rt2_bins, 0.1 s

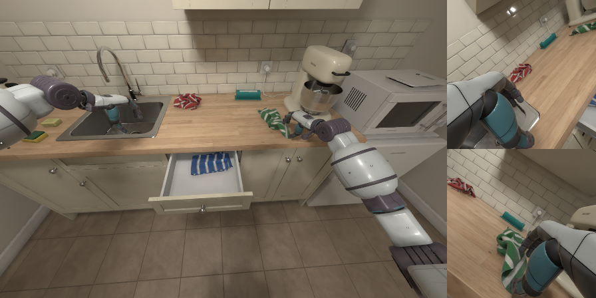R 820 -421 949, 46 7 -88, 88 12 47, 61, tips 22 18 153, 30 100 155, 6 100 155. L 793 363 1057, 16 -6 -98, -89 41 -17, 72, tips 22 -12 154, 30 -104 155, 6 -104 155. Base. Head -5 45. Camera 195 -6 1448, 70 -6 -71, -9 -100 0

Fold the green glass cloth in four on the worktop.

0 128 128 128 128 128 128 96 128 128 128 128 128 128 128 128 128 128 128 128 128 128 128 102 128 128 128 128 128 128 128 128 128 128 128 128 128 128
